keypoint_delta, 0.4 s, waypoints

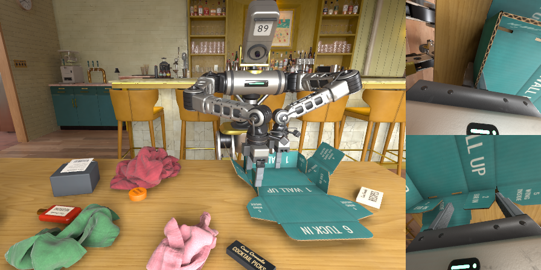R 173 341 680, 0 100 9, 6 9 -99, 97. L 316 387 856, 0 100 -5, 4 -5 -100, 2. Base. Camera 402, 0 28 96, 100 0 0

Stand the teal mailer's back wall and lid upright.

R498474549499498497499500506 L501503499499501506499500497 B500500500
